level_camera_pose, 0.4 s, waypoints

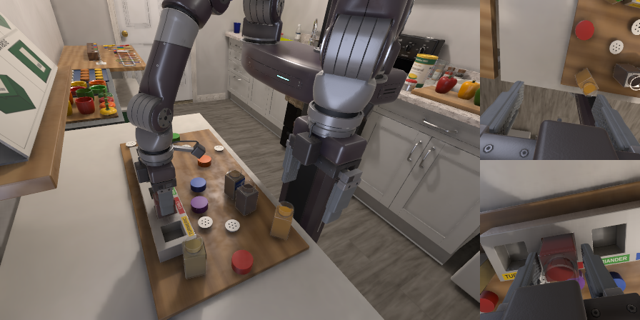R -154 411 409, 0 100 0, -47 0 88, 56. L 136 261 294, 0 100 0, -47 0 88, 94. Base. Camera 495, 4 57 82, 100 -7 0
R462603352500600500453500588056 L534565323500600500453500588094 B500500500

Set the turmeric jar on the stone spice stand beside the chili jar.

R461592353499600500452500588056 L534576329500600500427500569060
